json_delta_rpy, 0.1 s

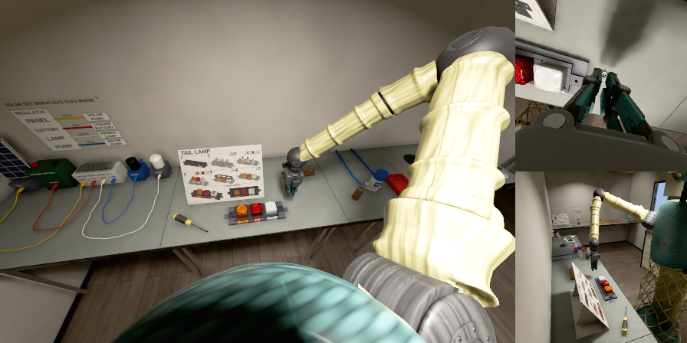R 557 -383 108, 1 -1 -100, -24 -97 1, 10. Base. Head -22 46. Camera 125 -31 806, 64 -26 -72, -37 -93 0

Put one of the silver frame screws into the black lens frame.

{"arm": {"position": {"x": -11.9, "y": 18.4, "z": -1.0}, "grip": 0.06}}
